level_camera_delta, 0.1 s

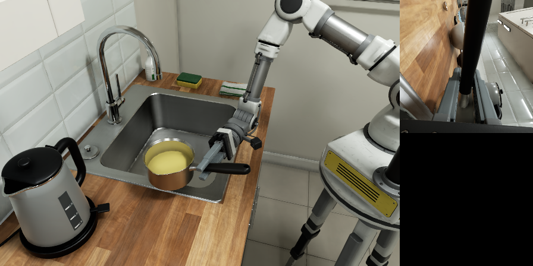R 8 573 545, -53 4 -85, -24 -97 10, 19. Camera 682, 0 63 77, 100 0 0

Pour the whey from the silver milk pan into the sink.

R515499540500519502481
